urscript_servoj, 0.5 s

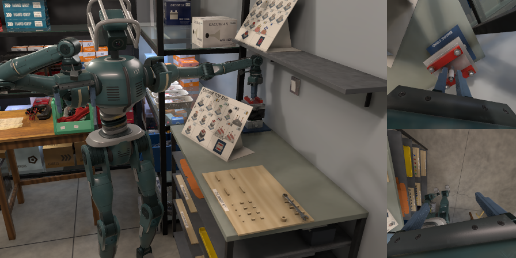R joints 135 63 -101 108 -60 111 -131, 360 -298 418, 0 0 -100, 0 -100 0, 110. L joints 141 101 -109 38 61 -101 138, 148 811 206, 2 0 -100, -38 93 0, 20. Torso joints 481. Base. Camera 1561 -646 842, -75 54 -40, 58 81 1
servoj([2.3588, 1.0920, -1.7574, 1.8821, -1.0528, 1.9438, -2.2859]) # right
rq_move(0) # right
servoj([2.4568, 1.7562, -1.9019, 0.6650, 1.0595, -1.7667, 2.4117]) # left
rq_move(208) # left
set_torso([0.481])
set_base([0.000, 0.000, 0.0000])

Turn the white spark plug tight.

servoj([2.4550, 1.7623, -1.8905, 0.6774, 1.0526, -1.7682, 2.4439]) # left
rq_move(254) # left
